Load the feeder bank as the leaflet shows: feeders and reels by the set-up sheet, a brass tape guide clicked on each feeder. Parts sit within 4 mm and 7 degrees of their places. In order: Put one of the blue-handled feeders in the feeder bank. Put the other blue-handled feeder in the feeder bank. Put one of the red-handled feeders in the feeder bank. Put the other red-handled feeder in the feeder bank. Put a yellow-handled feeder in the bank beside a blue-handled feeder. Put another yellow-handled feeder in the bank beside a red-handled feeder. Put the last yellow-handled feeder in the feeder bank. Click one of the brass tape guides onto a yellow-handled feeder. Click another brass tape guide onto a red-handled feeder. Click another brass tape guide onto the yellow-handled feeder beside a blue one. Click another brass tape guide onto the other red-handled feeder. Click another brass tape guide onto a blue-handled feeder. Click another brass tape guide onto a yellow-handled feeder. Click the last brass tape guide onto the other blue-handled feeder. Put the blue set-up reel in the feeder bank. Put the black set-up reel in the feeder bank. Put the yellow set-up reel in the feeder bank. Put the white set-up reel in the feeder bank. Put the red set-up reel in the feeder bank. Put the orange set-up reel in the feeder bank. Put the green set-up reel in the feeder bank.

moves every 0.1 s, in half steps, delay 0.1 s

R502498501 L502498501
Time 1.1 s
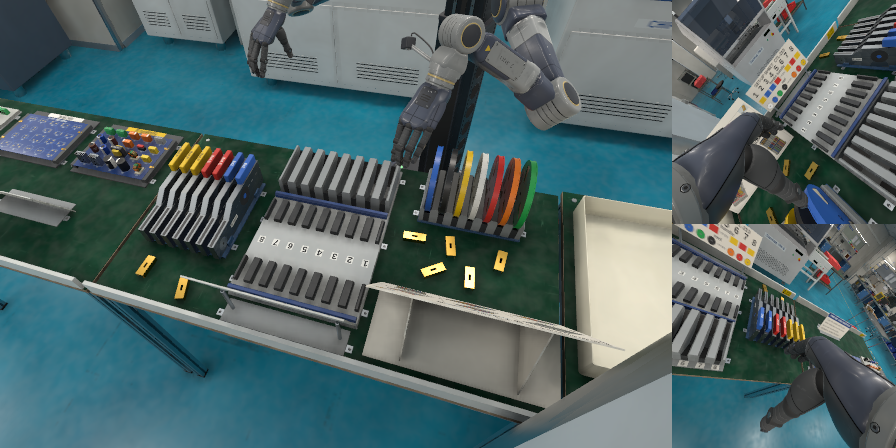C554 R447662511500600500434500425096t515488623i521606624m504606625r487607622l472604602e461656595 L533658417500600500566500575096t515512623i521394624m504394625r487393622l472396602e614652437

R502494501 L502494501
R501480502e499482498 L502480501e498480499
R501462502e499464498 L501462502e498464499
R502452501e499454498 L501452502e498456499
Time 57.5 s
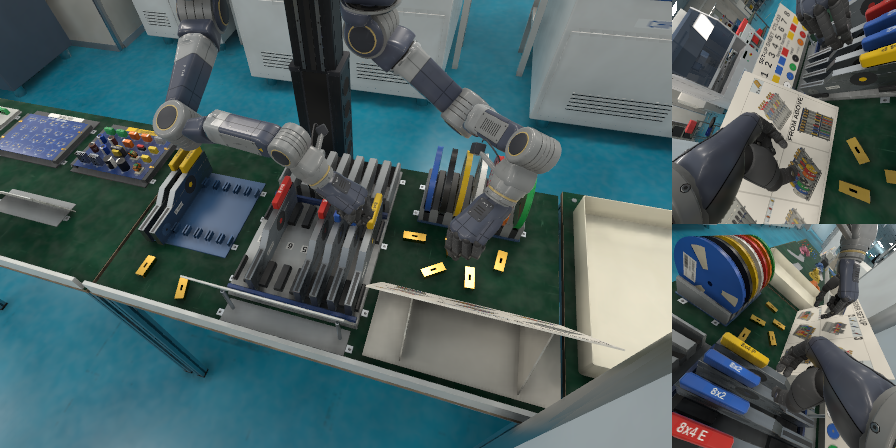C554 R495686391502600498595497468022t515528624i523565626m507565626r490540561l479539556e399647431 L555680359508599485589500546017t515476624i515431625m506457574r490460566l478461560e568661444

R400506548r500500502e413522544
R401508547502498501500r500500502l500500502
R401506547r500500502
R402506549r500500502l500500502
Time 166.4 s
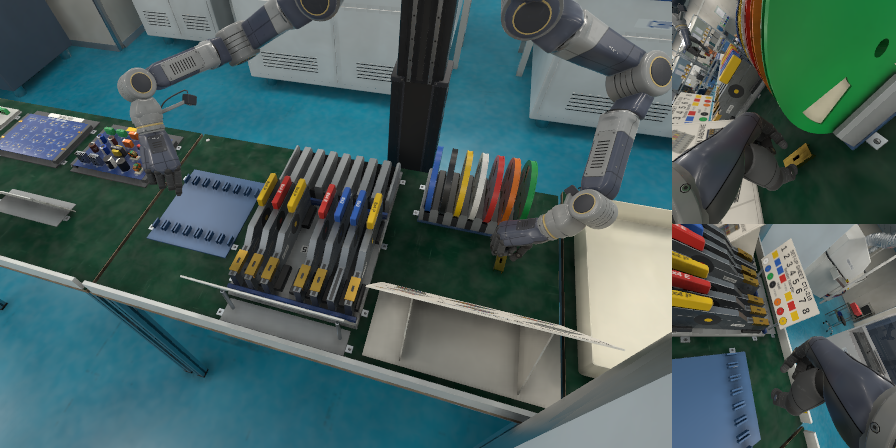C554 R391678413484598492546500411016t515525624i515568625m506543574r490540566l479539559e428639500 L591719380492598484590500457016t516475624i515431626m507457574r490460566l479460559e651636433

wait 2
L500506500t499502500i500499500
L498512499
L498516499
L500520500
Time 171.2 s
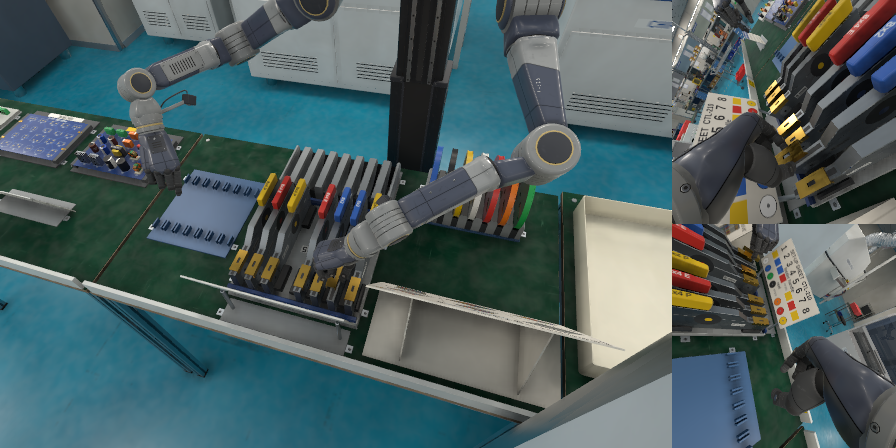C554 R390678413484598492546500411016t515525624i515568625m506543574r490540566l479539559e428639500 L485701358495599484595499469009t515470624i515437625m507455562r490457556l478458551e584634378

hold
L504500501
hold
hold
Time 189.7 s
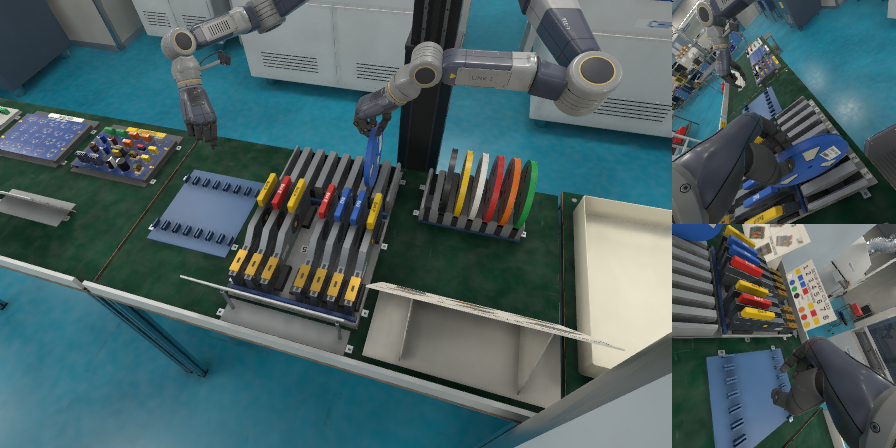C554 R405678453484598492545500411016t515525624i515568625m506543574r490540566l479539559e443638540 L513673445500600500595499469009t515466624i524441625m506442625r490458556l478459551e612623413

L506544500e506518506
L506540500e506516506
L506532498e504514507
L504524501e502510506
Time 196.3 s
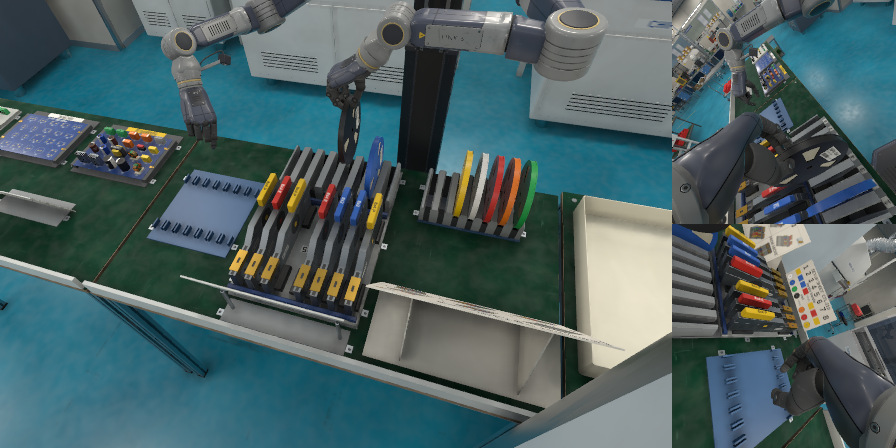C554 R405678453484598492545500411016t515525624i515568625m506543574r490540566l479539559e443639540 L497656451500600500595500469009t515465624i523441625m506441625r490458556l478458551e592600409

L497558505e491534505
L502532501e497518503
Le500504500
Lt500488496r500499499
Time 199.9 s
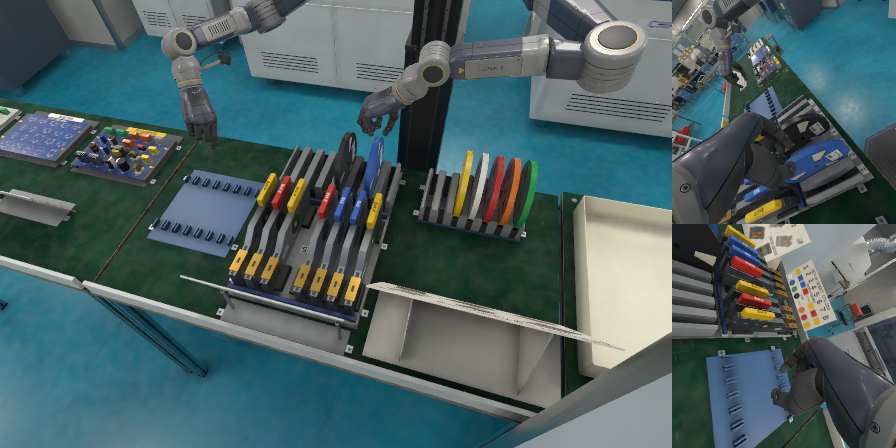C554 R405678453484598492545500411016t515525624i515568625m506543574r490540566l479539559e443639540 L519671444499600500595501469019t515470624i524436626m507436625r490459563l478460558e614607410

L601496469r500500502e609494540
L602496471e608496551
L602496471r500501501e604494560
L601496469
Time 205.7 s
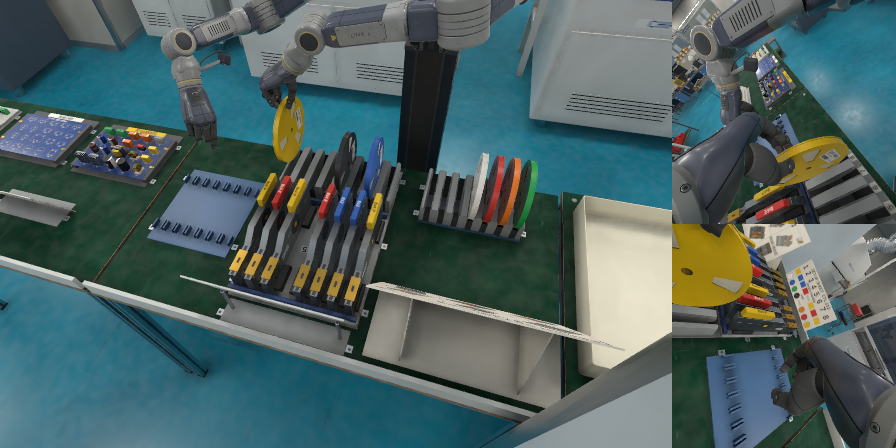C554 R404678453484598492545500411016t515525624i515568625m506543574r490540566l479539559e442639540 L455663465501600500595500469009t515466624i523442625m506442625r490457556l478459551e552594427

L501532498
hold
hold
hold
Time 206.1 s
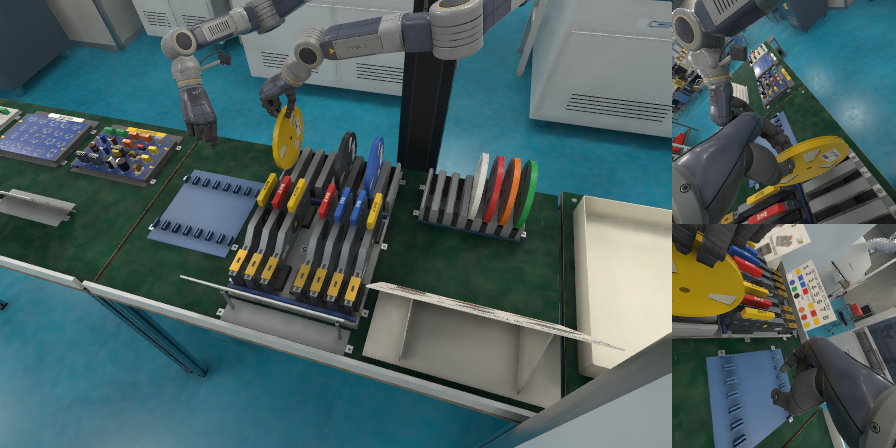C554 R405678453484598492545500411016t515525624i515568625m506543574r490540566l479539559e442639540 L454669465500600500595500469009t515466624i523442625m506442625r490457556l478459551e550599429

hold
hold
hold
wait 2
L505496503
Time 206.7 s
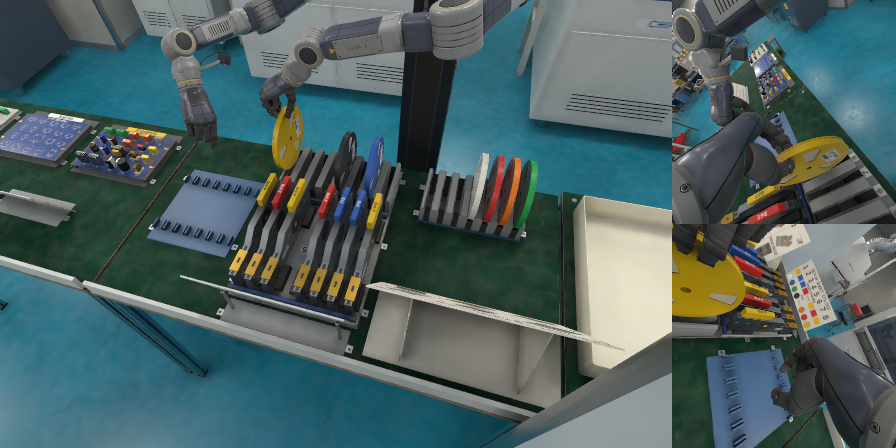C554 R405678453484598492545500411016t515525624i515568625m506543574r490540566l479539559e442639540 L454669465500600500595500469009t515466624i523442625m506442625r490457556l478459551e550599429

hold
hold
hold
L502502506
L499506509
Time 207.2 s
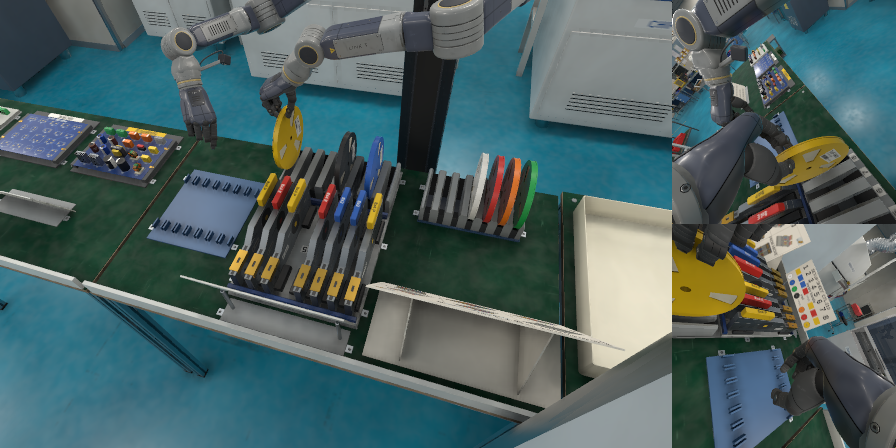C554 R405678453484598492545500411016t515525624i515568625m506543574r490540566l479539559e442639540 L454669465500600500595500469009t515466624i523442625m506442625r490457556l478459551e550599428

L498512507
L501520504
L502532501t501487496m499505498e495520506
L504542501e490522509
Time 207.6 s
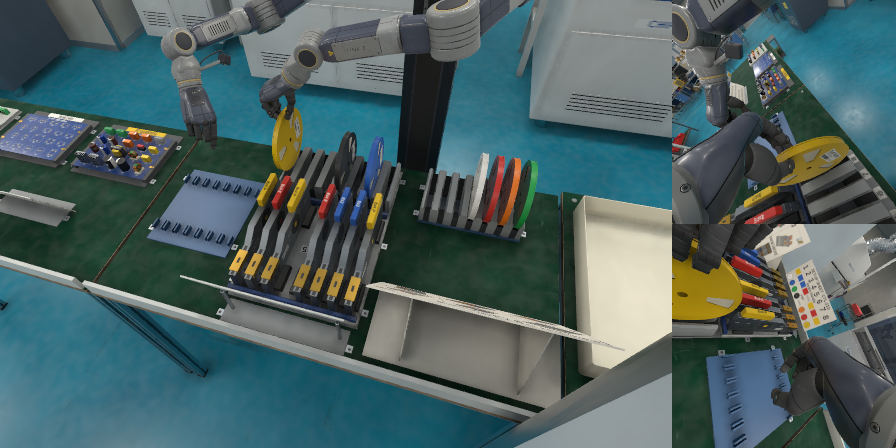C554 R405678453484598492545500411016t515525624i515568625m506543574r490540566l479539559e442639540 L454672466500600500595500469009t515466624i523442625m506442625r490457556l478459551e549601429

L504544501
L507540502
L507534502
L504524501
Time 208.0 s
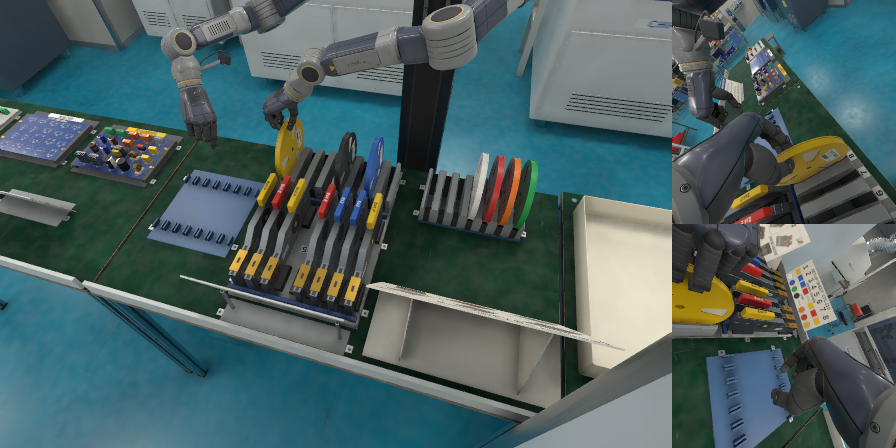C554 R405678453484598492545500411016t515525624i515568625m506543574r490540566l479539559e443638540 L454681466500600500595500469009t514466624i523442625m506442625r490457556l478459551e548606431

L502512501
hold
hold
Lt501490497i499506498m500503499
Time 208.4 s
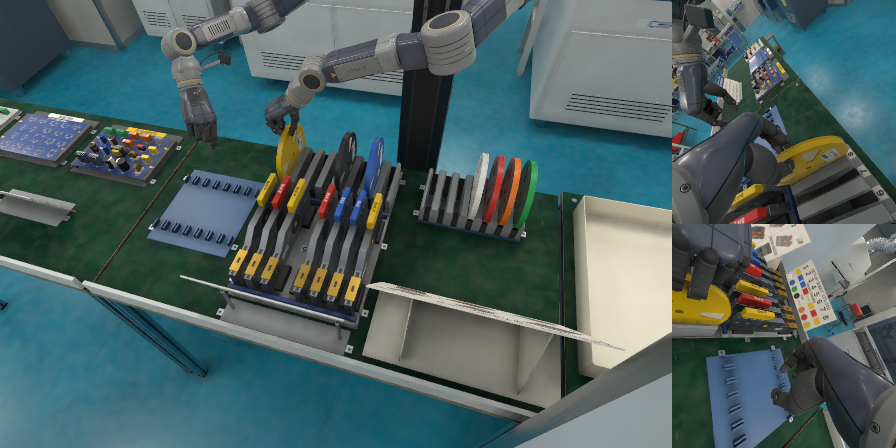C554 R405678453484598492545500411016t515525624i515568625m506543574r490540566l479539559e443638540 L454685466500600500595500469009t514466624i523442625m506442625r490457556l478459551e548608431

Lt500497499i500502499m500501499
Lt500501500i500499500m500499500
L504494501t500502500i500498500m500498500
L502478501t500503500i500497500m500497500
L504460501t500503500i500497500m500497500
L518446497t500502500i500496500m500497500r500501501l500501501e512460484
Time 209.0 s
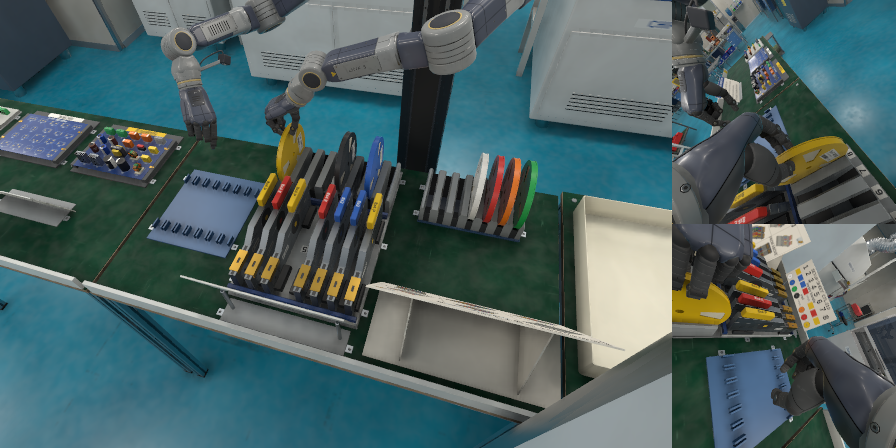C554 R405678453484598492545500411016t515525624i515568625m506543574r490540566l479539559e443638540 L454683466500600500595500469014t514469624i524440625m506439625r490457556l478459551e548607431

L535442491t501500500r500501502l500501504
L561458481t501500500r500502506l500501503
L589480475r500501504l501501506e564466451
L601494469r500501507l501501504e573468452
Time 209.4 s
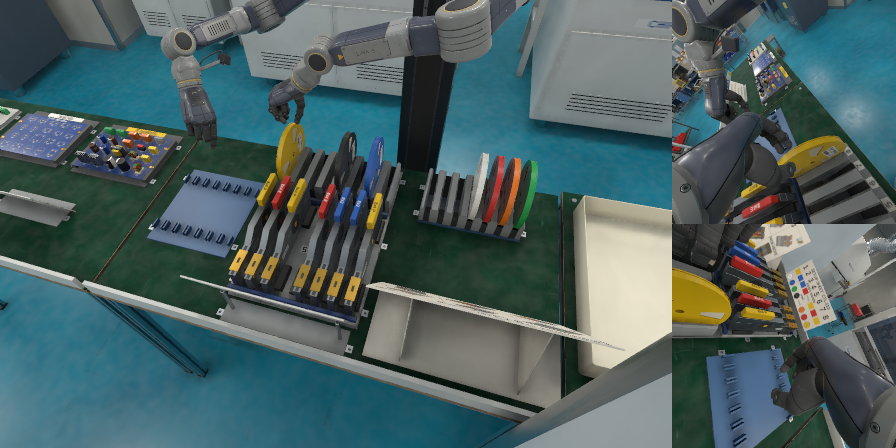C554 R404678453484598492545500411016t515525624i515568625m506543574r490540566l479539559e443638540 L461672463499600500595500469019t515470624i524436625m506436625r490458559l478460554e555598424

L605496468m501499500l501501504e582474454
L606496470r500501503e588482458
L606496470r500500501e590480466
L606500470r500500501e592482474
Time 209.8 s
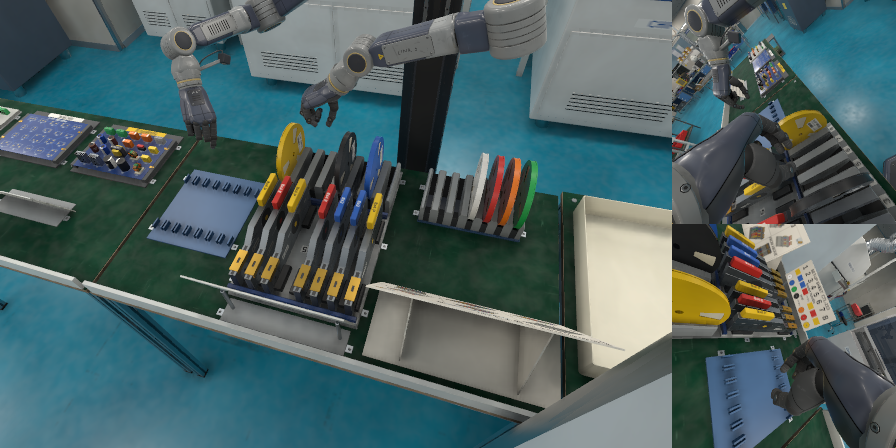C554 R405678453484598492545500411016t515525624i515568625m506543574r490540566l479539559e443638540 L483671456499600500595501469020t515471624i524436625m506436625r490460565l479461559e573591414

L603494468e595482481
L606496470e604488485
L606496470e606490492
L605498468e609494502
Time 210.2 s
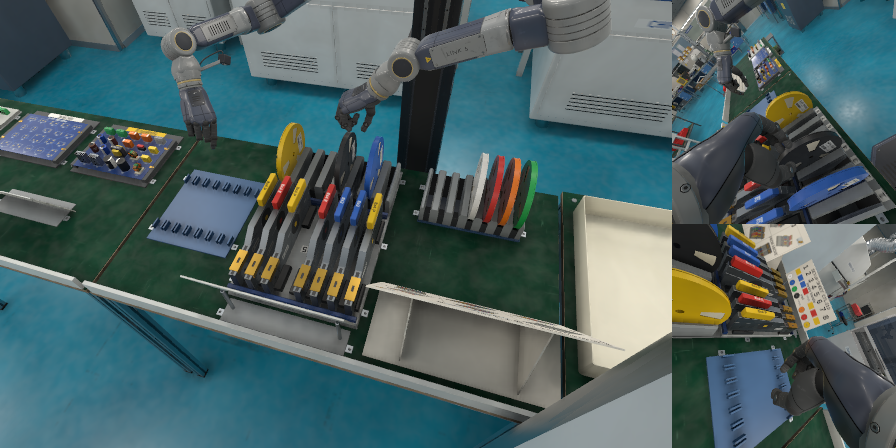C554 R405678453484598492545500411016t515525624i515568625m506543574r490540566l479539559e442639540 L506671449499600500595501469020t515471624i524436625m507435625r490460566l479461559e595587409

L605498468e614500511
L605496468e622504521
L604496470e621510532
L604498470e620518545
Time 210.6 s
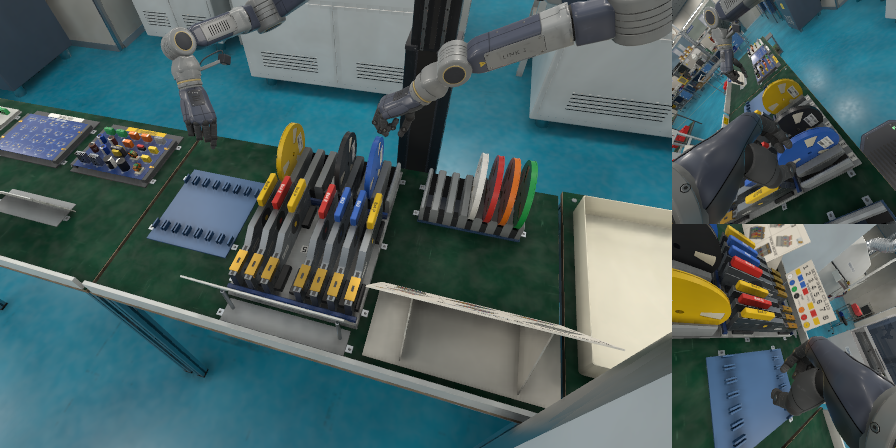C554 R405678453484598492545500411016t515525624i515568625m506543574r490540566l479539559e443638540 L528670441499600500595501469020t515471624i524436625m507435625r490460566l479461559e621586412

L603496468e620522557
L605496468e614522570
L605498468e604524579
L605498466e589524584
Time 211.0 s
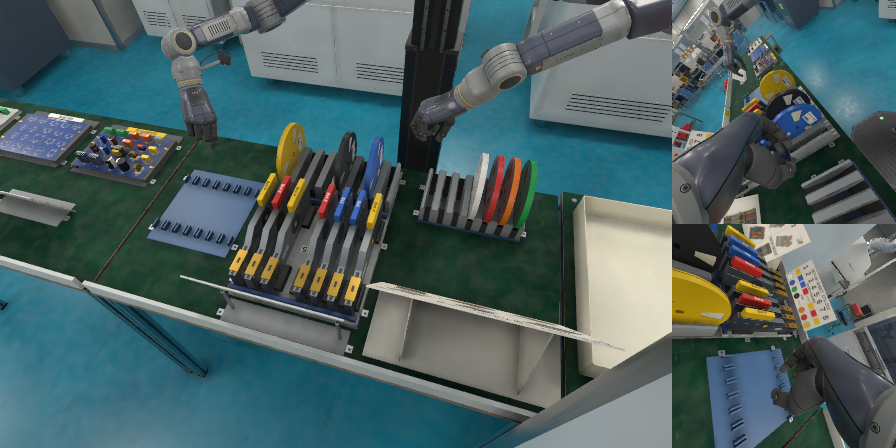C554 R405678453484598492545500411016t515525624i515568625m506543574r490540566l479539559e443638540 L551669434499600500595501469020t515471624i524436625m507435625r490460566l479461559e647590424

L603498466e576518585
L597502468e557516577
L586510474e540516563
L559530482e521520535
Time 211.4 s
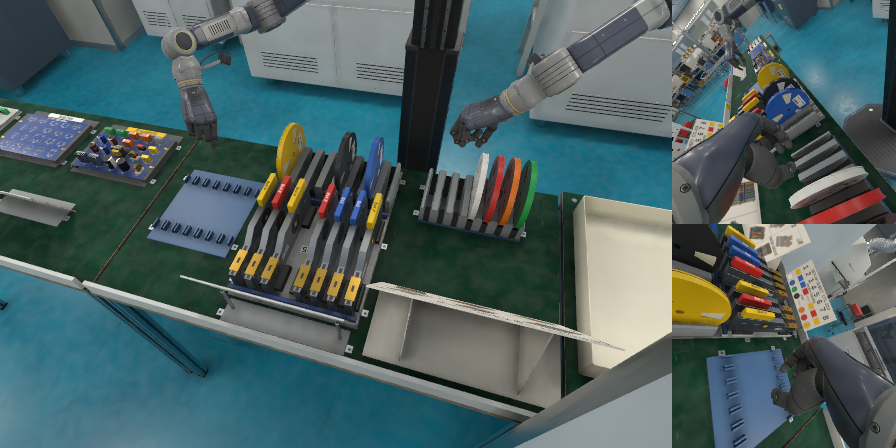C554 R405678453484598492545500411016t515525624i515568625m506543574r490540566l479539559e442639540 L572669427499600500595501469020t515471624i524436625m507435625r490460566l479461559e665595443

L532550490e507526508
L513550496
L504540499
L500534500
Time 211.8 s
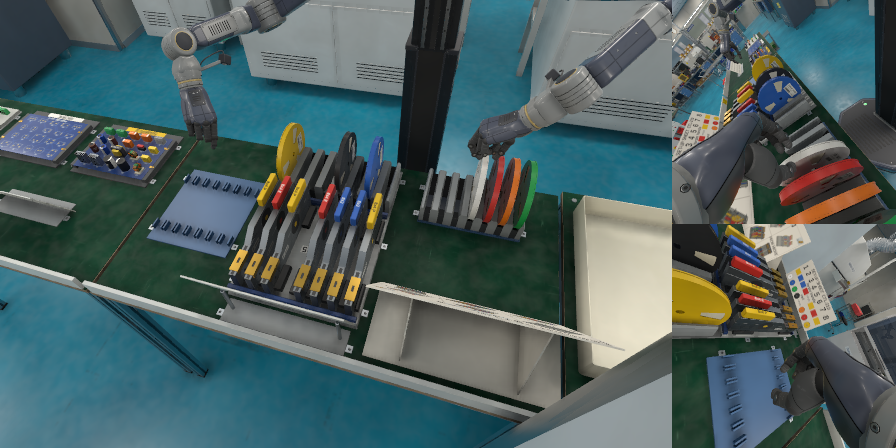C554 R405678453484598492545500411016t515525624i515568625m506543574r490540566l479539559e442639540 L581678424500600500595500469020t515471624i524436625m507435625r490460566l479461559e668600448

L501530502
L501518504
hold
hold
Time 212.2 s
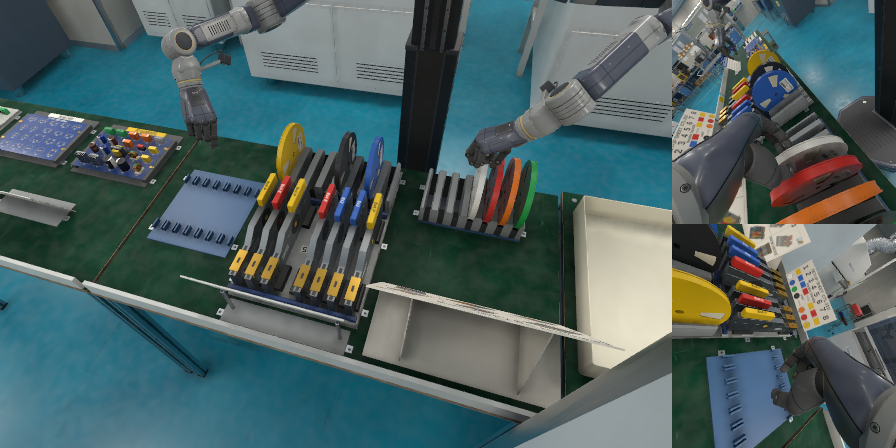C554 R405678453484598492545500411016t515525624i515568625m506543574r490540566l479539559e442639540 L581684424500600500595500469020t515471624i524436625m507435625r490460566l479461559e667604447

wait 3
L501500502
hold
hold
L500500500
hold
Lt500496500i500505500m500504500
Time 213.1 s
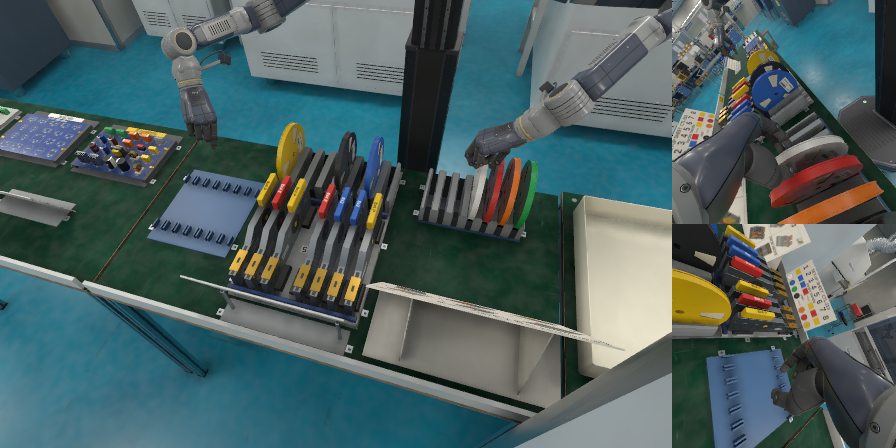C554 R405678453484598492545500411016t515525624i515568625m506543574r490540566l479539559e442639540 L581684424500600500595500469020t515471624i524436625m507435625r490460566l479461559e667604447

hold
L501502504t500496500i500506500m500505500
Lt500496500i500504500m500505500
L502500501t500499500i500502500m499500500
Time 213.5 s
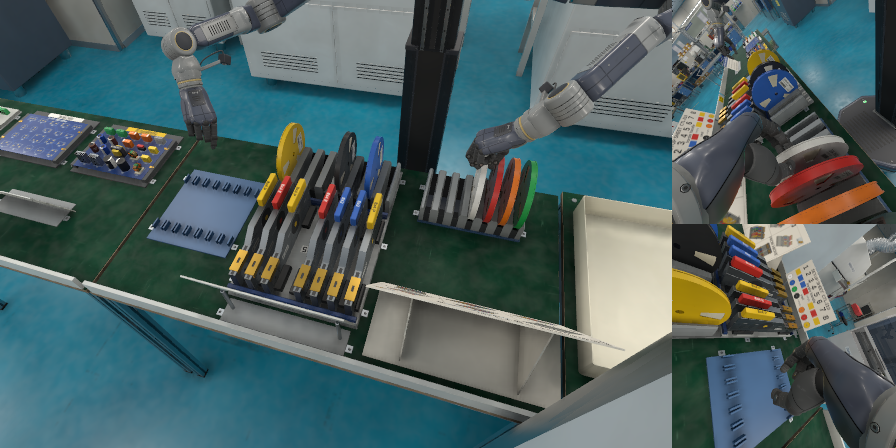C554 R405678453484598492545500411016t515525624i515568625m506543574r490540566l479539559e442639540 L580685424500600500595500469012t515468624i524441626m507440625r490460566l479461559e667604447

Lt501493498i499503499m499501499r500500499l500500499
Lt502487496i499506498m499504498r500500497l500500497
Lt502486495i499507497m500505497l501500497
L501496502t501486496i499509497m500507498r500500497
L501482502r500500497l501499497
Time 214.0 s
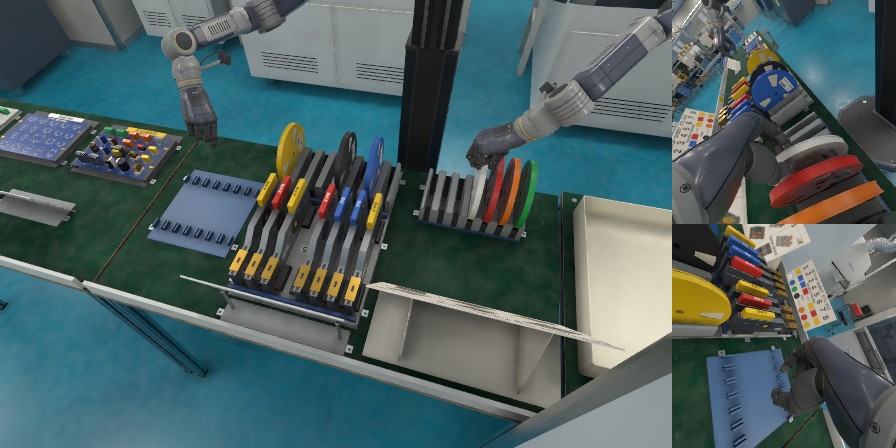C554 R405678453484598492545500411016t515525624i515568625m506543574r490540566l479539559e442639540 L581685424500600500595500469009t515466624i524441626m506441625r490460563l479461557e667604447

L501460502e502472501
L501436502i498508497m500506497r500500497l500500498e505456503
L499418504r500500497l500500498e502452508
L487416506e498452501
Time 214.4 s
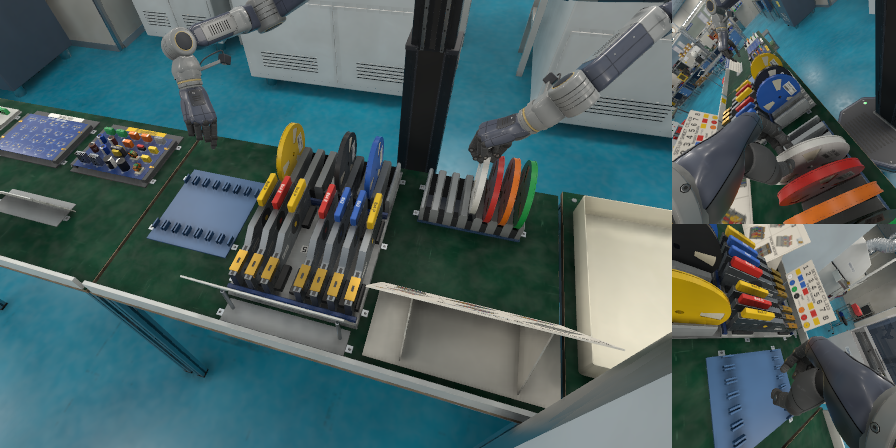C554 R405678453484598492545500411016t515525624i515568625m506543574r490540566l479539559e443638540 L581677424500600500595500469009t515466624i524442626m506441625r490460560l479460554e668599448

L472428511
L445454519t502486495r500499498l500499499
L420480527e457480436
L407494531e440476420
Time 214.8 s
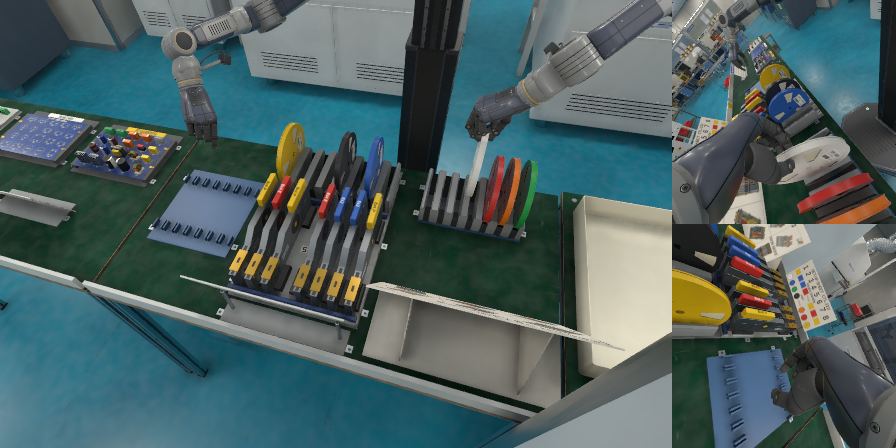C554 R405678453484598492545500411016t515525624i515568625m506543574r490540566l479539559e443638540 L574662426500600500595500469009t515466624i524442626m507441625r490460558l479460552e666590445

L402498534r499499499l500499499e422474415
L400500535e410474417
L402500536e399474424
L402500534r500498499e391474433
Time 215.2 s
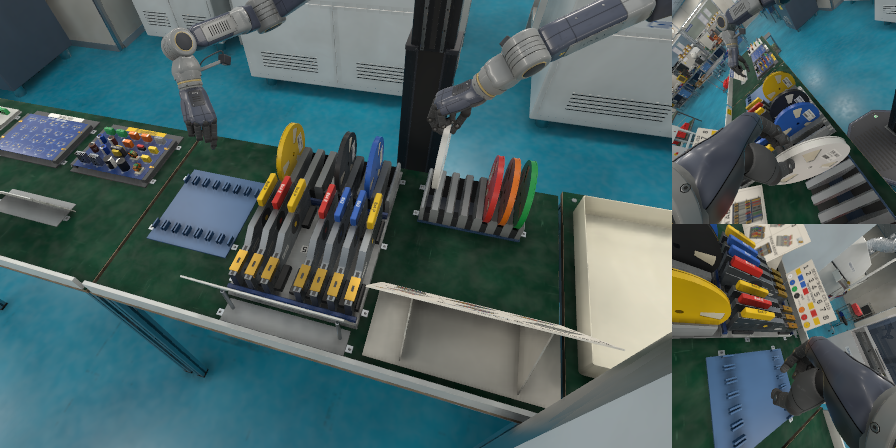C554 R405678453484598492545500411016t515525624i515568625m506543574r490540566l479539559e443638540 L552661433501600500595499469009t515466624i524442626m507441625r490458556l478459551e649585427

L404502534e384474444
L411506531e388480457
L422512526e396492469
L451528517e429504480
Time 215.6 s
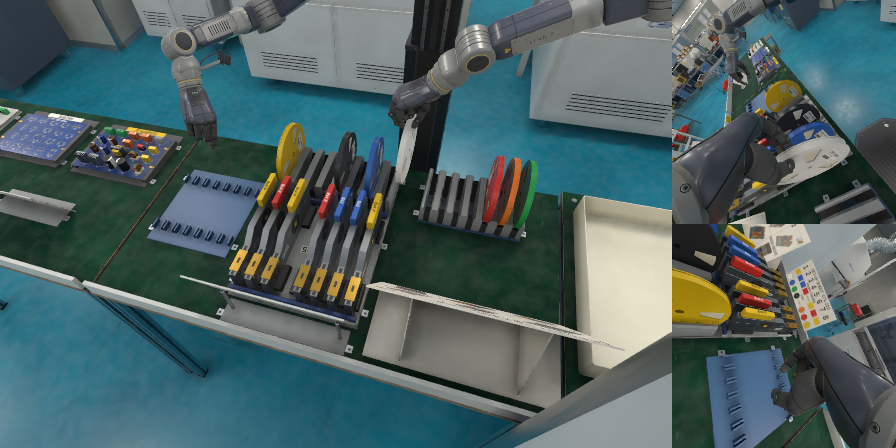C554 R405678453484598492545500411016t515525624i515568625m506543574r490540566l479539559e443638540 L531662440501600500595500469009t515466624i524442626m507441625r490457556l478458551e625579415

L480538508e457512488
L499526502
hold
L505500503500500500500
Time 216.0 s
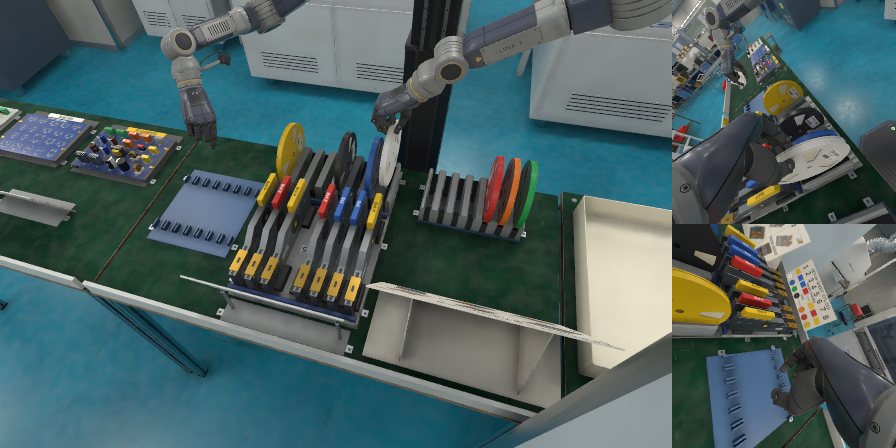C554 R405678453484598492545500411016t515525624i515568625m506543574r490540566l479539559e443639540 L524668442500600500595500469009t515466624i524442626m507441625r490457556l478458551e613580412

hold
L501498502
hold
hold
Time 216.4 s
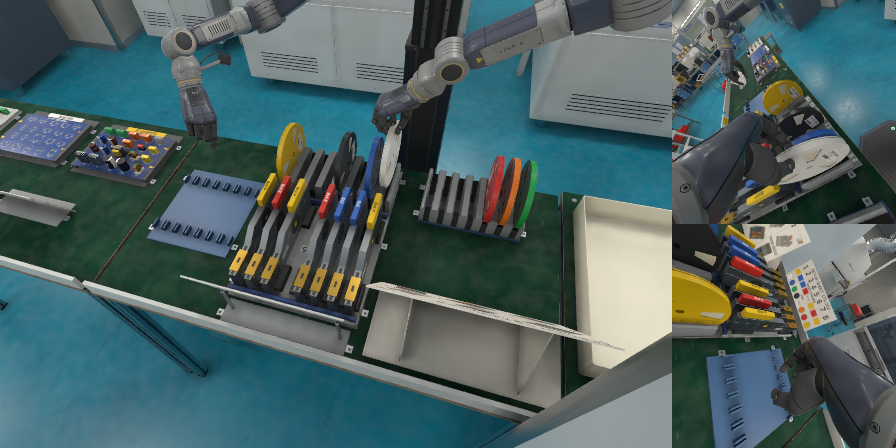C554 R405678453484598492545500411016t515525624i515568625m506543574r490540566l479539559e443639540 L524669442500600500595500469009t515466624i524442626m507441625r490457556l478458551e613580412

hold
hold
Lt503486495
hold
hold
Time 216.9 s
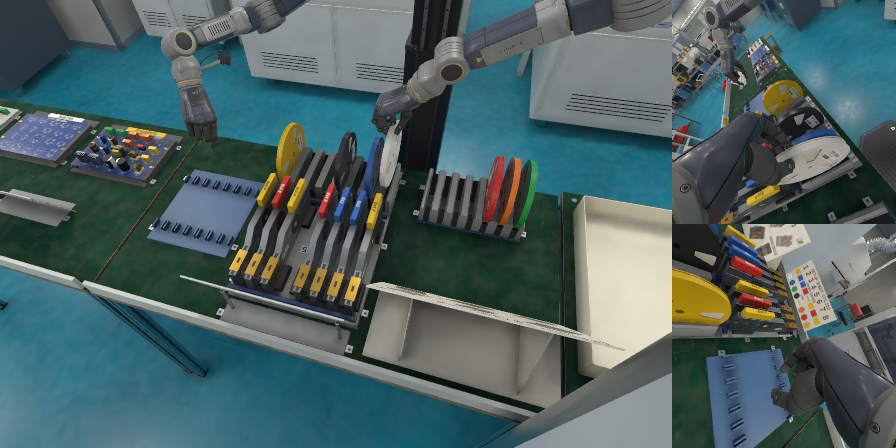C554 R405678453484598492545500411016t515525624i515568625m506543574r490540566l479539559e443639540 L524669442500600500595500469009t515466624i524442626m507441625r490457556l478458551e613580412

L502502501
L501506502
L501512502
L501518502
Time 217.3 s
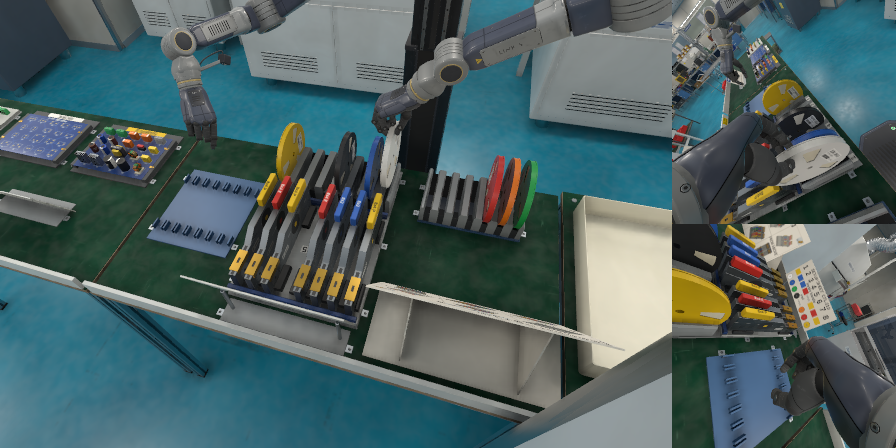C554 R405678453484598492545500411016t515525624i515568625m506543574r490540566l479539559e443639540 L524669442500600500595500469009t515466624i524442626m507441625r490457556l478458551e613580411

L501530502
L502542501
L504546501e481522493
L504544501e479516494
